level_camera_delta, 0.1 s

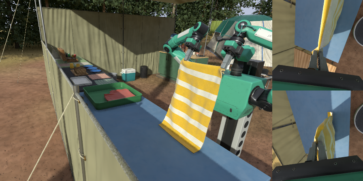R 331 168 1076, -39 89 -24, 77 46 45, 6. L 461 166 848, -39 89 -23, 77 45 45, 5. Base. Camera 670, 1 34 94, 100 -3 0

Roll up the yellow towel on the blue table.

R509472520496500506501 L510472518497500506502 B500500500
